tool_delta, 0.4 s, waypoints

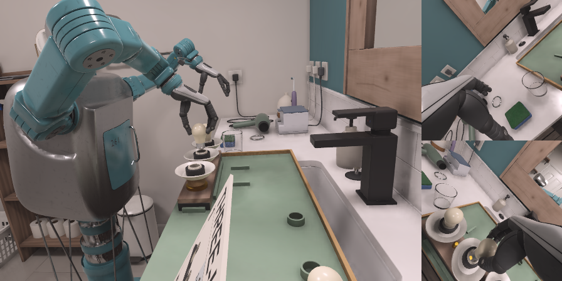R -52 191 785, 0 100 0, 100 0 9, 37, tips 16 20 124, 24 72 126, 6 71 125. L -3 142 1178, 0 100 0, -99 0 11, 96, tips 15 12 123, 21 -106 124, 4 -106 125. Base. Camera 368, -3 28 96, 100 9 0

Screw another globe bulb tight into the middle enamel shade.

R499500513500500500485t501517497i499491498m501492498 L500500500 B500499500
